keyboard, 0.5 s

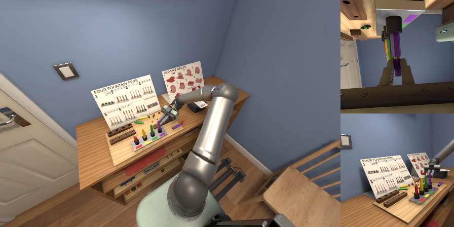R -66 574 475, -65 29 -70, 74 1 -68, 13. Base. Camera 689, 0 71 70, 100 0 0

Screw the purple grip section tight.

> r1 i1 q2 l1 z13
